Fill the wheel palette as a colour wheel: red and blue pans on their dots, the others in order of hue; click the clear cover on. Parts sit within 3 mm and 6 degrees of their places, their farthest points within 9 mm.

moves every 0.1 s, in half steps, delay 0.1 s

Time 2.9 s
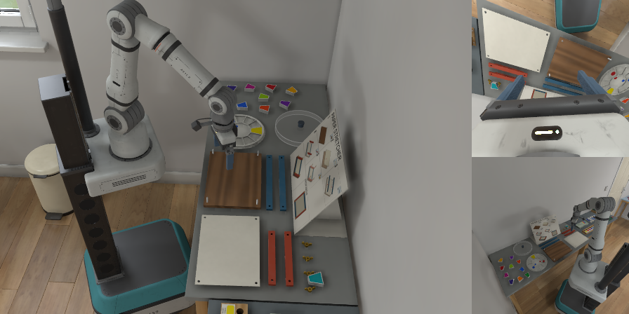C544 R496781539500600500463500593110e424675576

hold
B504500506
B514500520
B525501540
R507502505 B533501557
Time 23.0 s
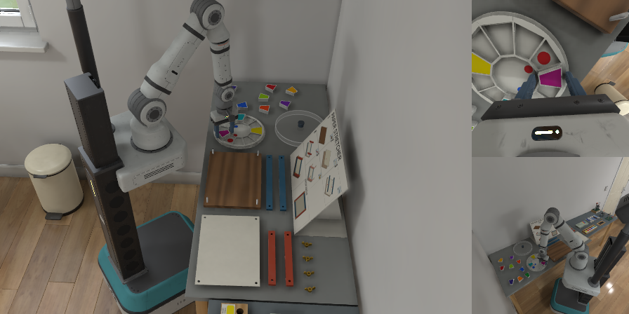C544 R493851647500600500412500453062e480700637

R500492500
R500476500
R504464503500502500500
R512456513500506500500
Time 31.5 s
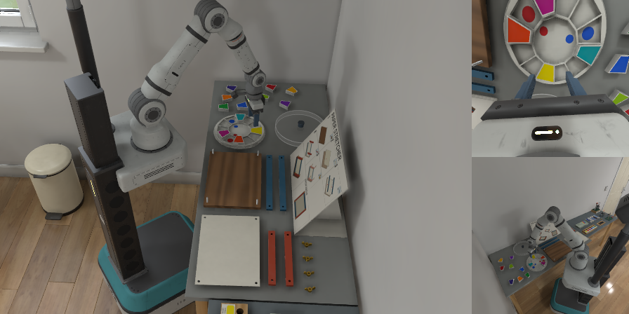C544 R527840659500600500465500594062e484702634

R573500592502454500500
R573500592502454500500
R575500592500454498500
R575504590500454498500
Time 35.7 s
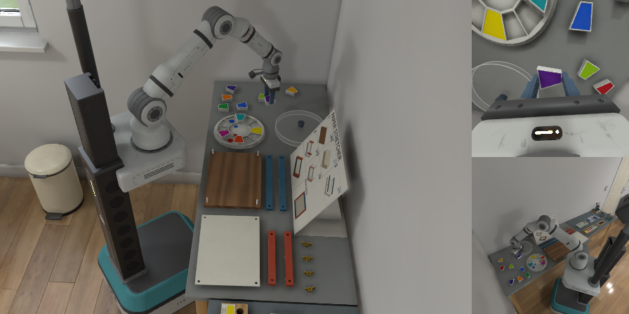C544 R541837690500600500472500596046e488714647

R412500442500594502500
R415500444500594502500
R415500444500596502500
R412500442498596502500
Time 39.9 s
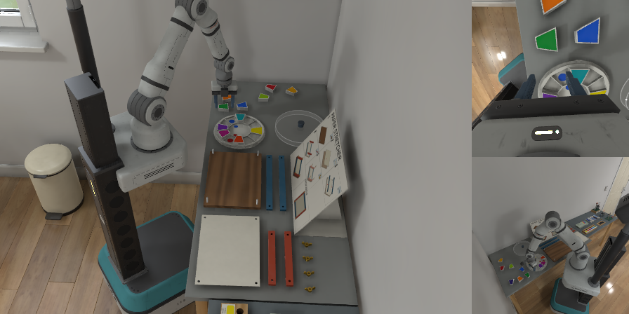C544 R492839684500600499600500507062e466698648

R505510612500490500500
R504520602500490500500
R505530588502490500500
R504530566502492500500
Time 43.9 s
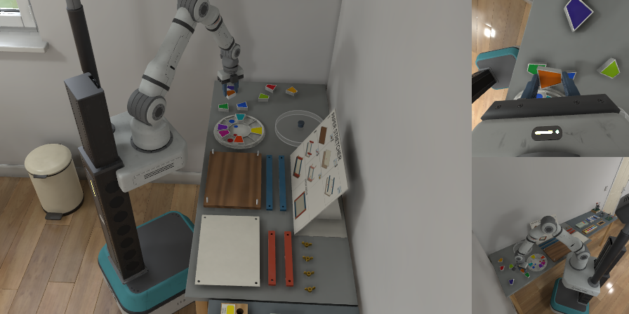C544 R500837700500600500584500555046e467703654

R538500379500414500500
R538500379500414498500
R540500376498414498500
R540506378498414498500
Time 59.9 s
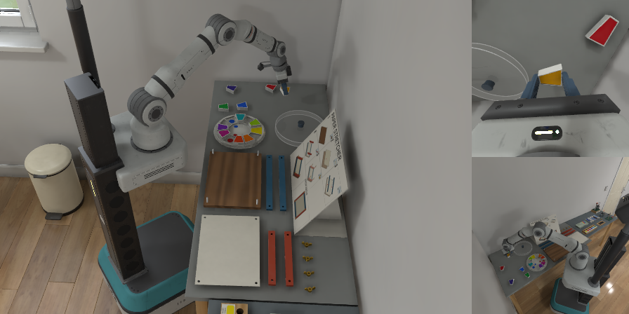C544 R562836707526597499506500600046e491728657

R443500394498600502500
R443500394498600502500
R441500396500600502500
R439500399500600500500
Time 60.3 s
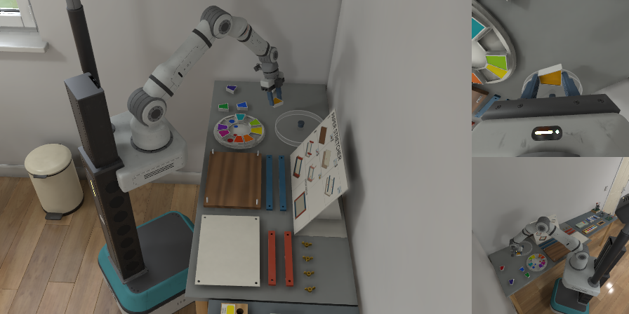C544 R549836684518597482572499569046e487717651

R439500399498600502500
R438504401498598502500
R440512402500598502500
R443520410500590500500
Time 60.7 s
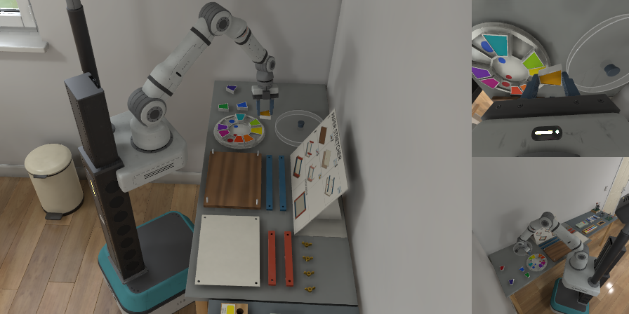C544 R536837662501597474600500503046e486709643

R452530423498578500500
R465532444498558502500
R478526464500538502500
R488514481500520500500
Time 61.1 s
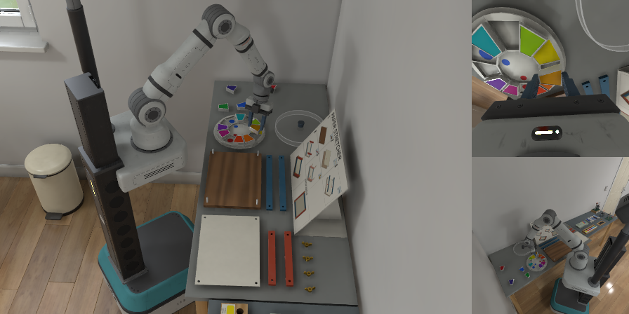C544 R527843647487597477588500452046e490708636

hold
R500500500500502500500
hold
hold
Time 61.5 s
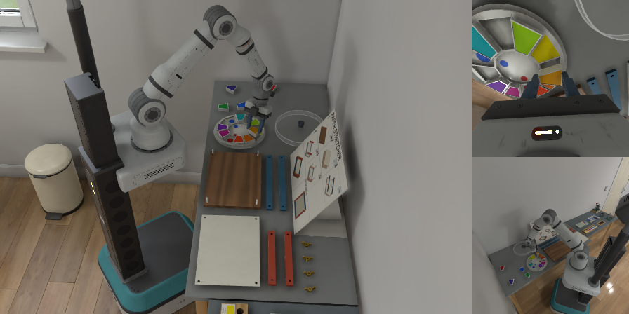C544 R526844646486597478585500447046e491708634

R500506500
R502512502
R502518502
R502518502
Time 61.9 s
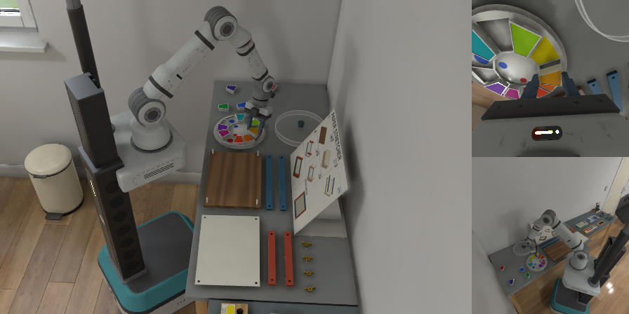C544 R526846646486597478585500447046e492709635

R500518500
R498516500
R500512500
R500506500
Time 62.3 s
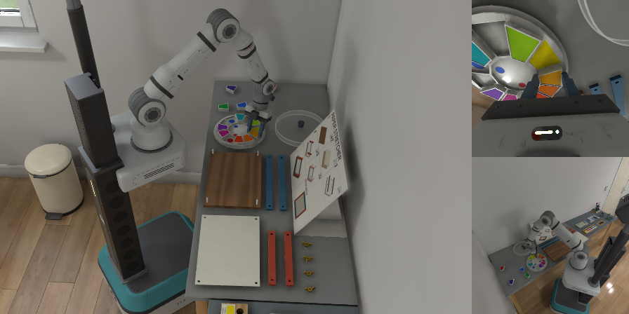C544 R526850646486597478585500447046e493712636

hold
hold
R500502500500500500516
hold
hold
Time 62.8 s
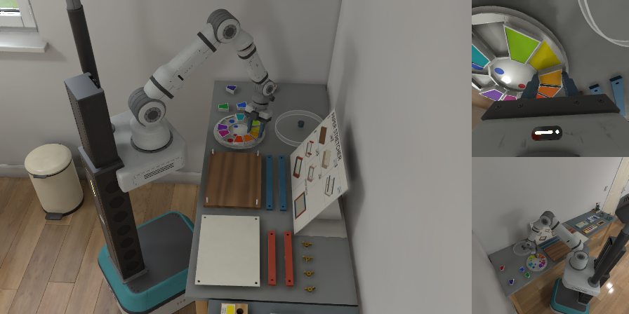C544 R526851646486596478585500447046e494713636

hold
hold
hold
R500490500
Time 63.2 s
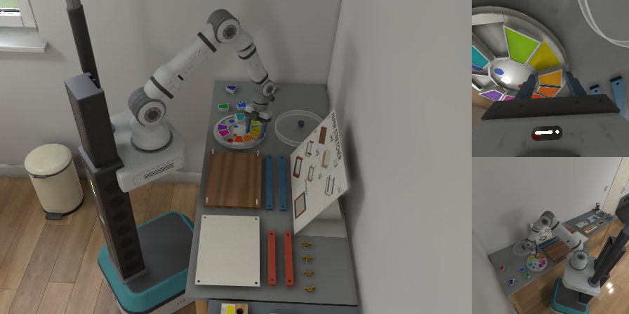C544 R526851646486597478585500447062e494713636

R500476500
R497464506502496500500
R494456517502492498500
R491460539504484498500
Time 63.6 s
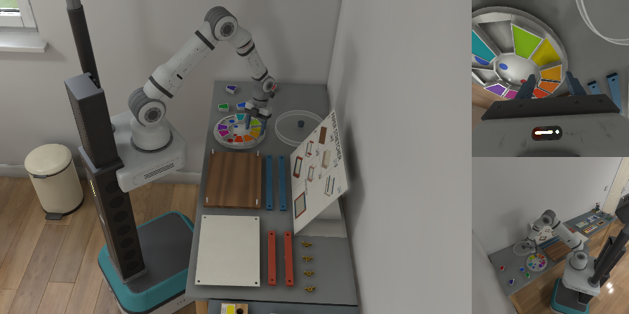C544 R526845647487597478586500449062e492710635

R484470566507474495500
R479482593513462494500
R471492614516454496500
R469502625518450496500
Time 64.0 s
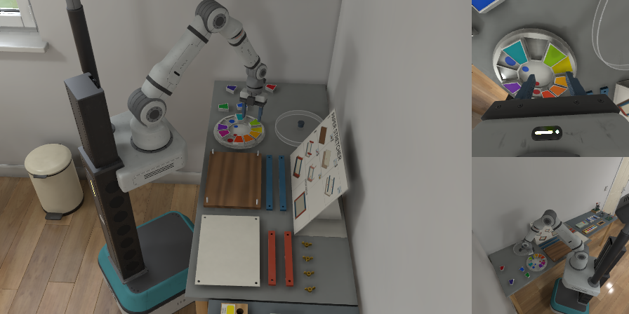C544 R522840663495598483595500469062e484705640

R465512629518448498500
R468520621518450500500
R472532604516458500500
R479534577512468501500
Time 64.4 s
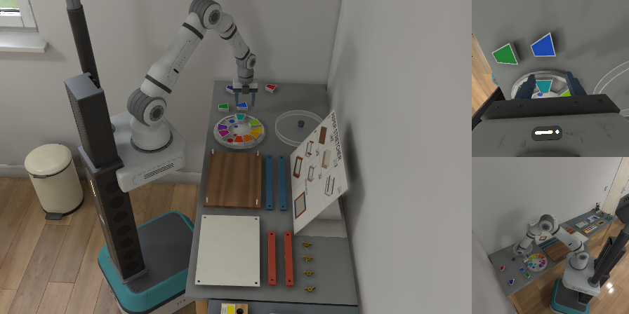C544 R515843690500600495600500506062e477708651

R486526550508480501500
R493514527506490501500
hold
hold
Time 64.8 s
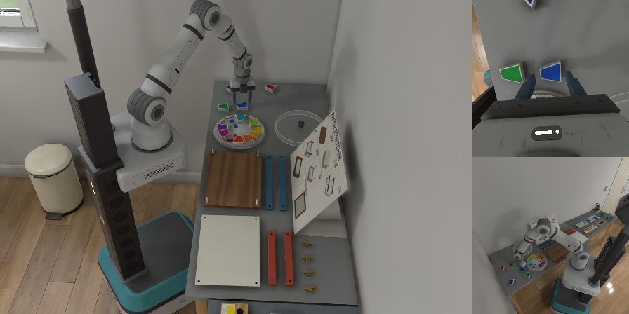C544 R512847700500600500598500520062e476713658

R500500500500500500500
R500500500
R500506500
R500512500
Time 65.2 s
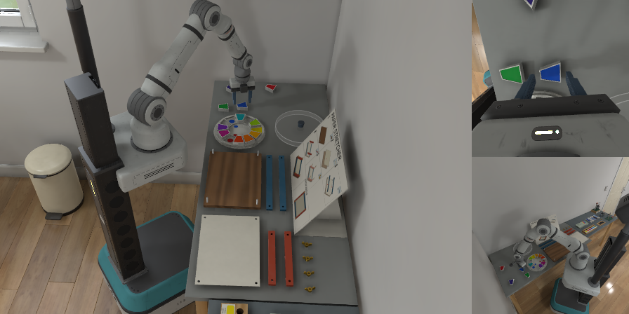C544 R512848700500600500598500520062e477713658

R500518500
R500520500
R500518500
R500514500
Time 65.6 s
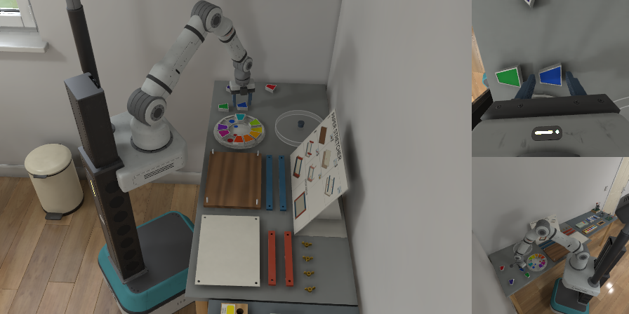C544 R512852700500600500598500520062e478716659

R500508500
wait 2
R500498498500500500479
hold
R500500500
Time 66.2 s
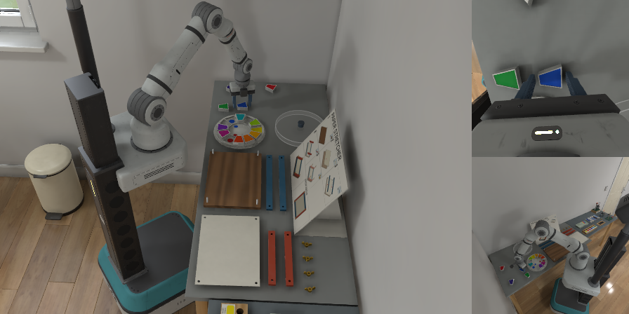C544 R512853700500600500598500520062e478717660

hold
hold
hold
R500496500
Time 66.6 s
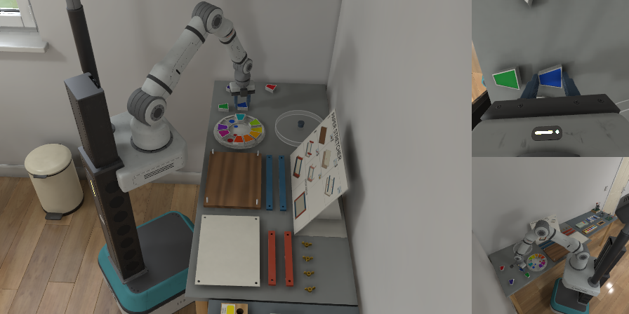C544 R513853700500600500598500520046e478717660

R500478500500500500492
R498458500500498500500
R498442496500492500500
R495436491500482500500
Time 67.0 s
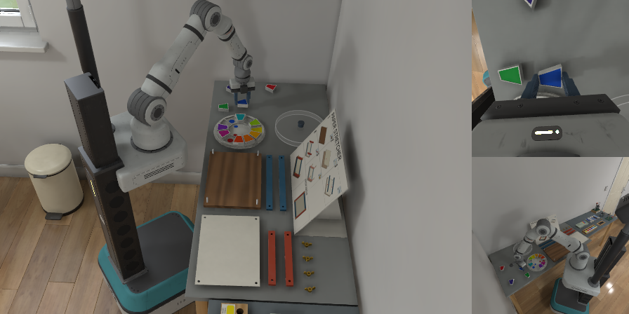C544 R512847700500600500598500521046e477714658

R492448481500466500500
R489464473500450500500
R486482465500432500500
R483494460498420500500
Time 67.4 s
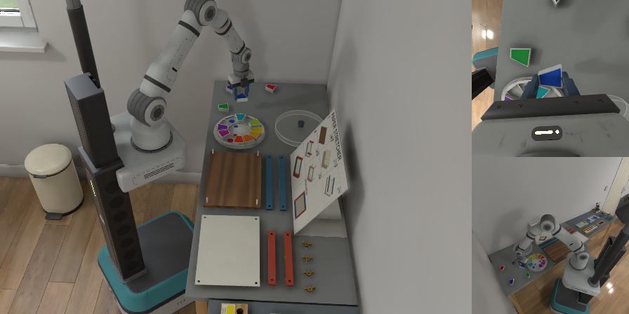C544 R511837696500600501587499550046e473705653

R483500458498416500500
R481500458500416500500
R481500458500416500500
R481500456500414500500
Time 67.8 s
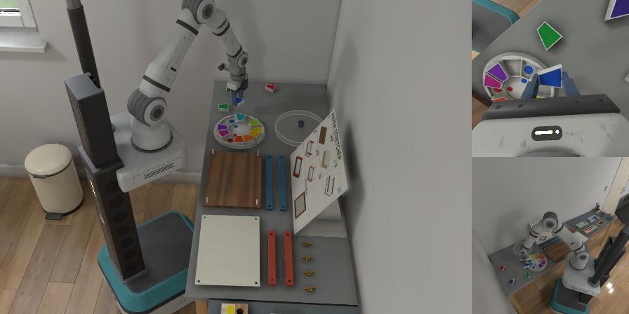C544 R506837686500600500541500591046e471701648

R483506458500414500500
R483514460498418500500
R486526463498428500500
R486536469500440500500
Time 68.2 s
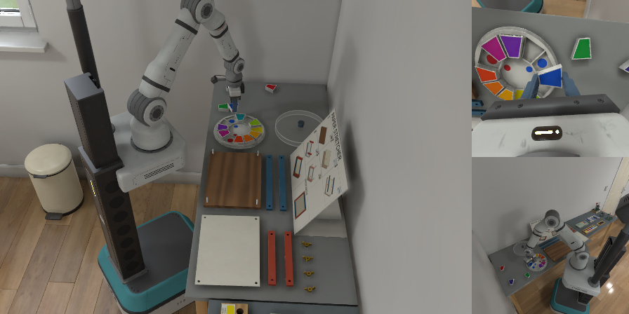C544 R503839677500600500480500598046e471699645

R491530479500458500500
R495520489500474498500
R497508494500488498500
hold
